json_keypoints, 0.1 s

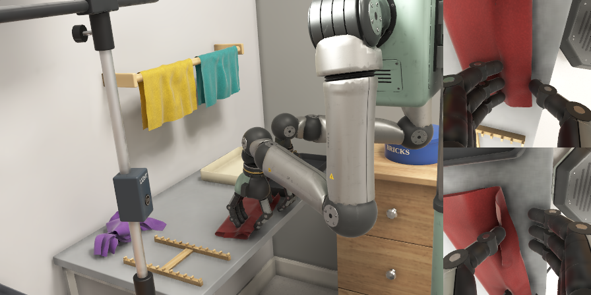R 399 -65 788, 17 1 -99, -99 1 -17, 29, tips 0 -24 145, 23 22 146, 0 22 146, -23 22 146. L 400 91 794, 19 0 -98, -98 -2 -19, 29, tips 0 24 145, 23 -26 146, 0 -23 146, -23 -22 146. Base. Camera -245 1092 1393, 55 -78 -31, -83 -55 -9
{"right": {"points": [378.1, -65.8, 906.6, 422.6, -65.1, 792.5, 374.7, -64.7, 784.2], "thumb": [0.0, -24.0, 144.7], "index": [23.0, 22.0, 146.4], "middle": [0.0, 22.4, 146.4], "ring": [-23.0, 21.6, 146.3]}, "left": {"points": [377.1, 91.7, 912.2, 375.4, 90.8, 789.7, 423.7, 91.8, 798.9], "thumb": [0.0, 23.8, 144.7], "index": [23.0, -25.8, 146.0], "middle": [0.0, -23.2, 146.1], "ring": [-23.0, -22.0, 146.3]}, "base": [0.0, 0.0, 0.000]}

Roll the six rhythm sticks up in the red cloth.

{"right": {"points": [372.9, -66.3, 902.0, 416.3, -65.0, 787.5, 368.2, -64.6, 779.7], "thumb": [0.0, -24.8, 144.7], "index": [23.0, 22.5, 146.4], "middle": [0.0, 23.2, 146.4], "ring": [-23.0, 21.3, 146.6]}, "left": {"points": [371.1, 91.1, 901.7, 368.8, 91.7, 779.9, 410.8, 92.3, 786.5], "thumb": [0.0, 18.3, 143.2], "index": [23.0, -21.7, 145.6], "middle": [0.0, -20.1, 145.6], "ring": [-23.0, -19.5, 145.8]}, "base": [-0.2, 0.0, 0.000]}
